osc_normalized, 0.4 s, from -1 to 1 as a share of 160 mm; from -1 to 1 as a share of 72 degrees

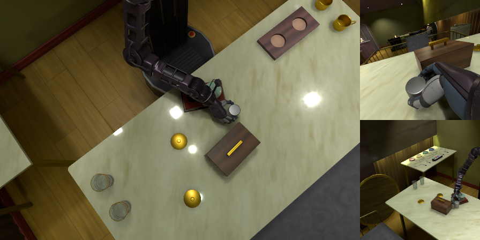R 535 -109 59, 39 70 -60, 87 -48 0, 49, tips 13 8 105, 18 71 106, 3 70 105, -10 69 102, -22 68 93. Base. Camera 581 -416 1043, -15 11 -98, 62 78 -1

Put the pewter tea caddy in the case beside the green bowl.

[-0.003, 0.000, -0.004, 0.000, 0.000, 0.000, 0.18, 0.001, -0.010, 0.000, 0.000, -0.013, 0.000, 0.000, 0.011, 0.001, 0.000, -0.037, 0.000, 0.002, 0.028, -0.003, 0.000, 0.000, 0.000]
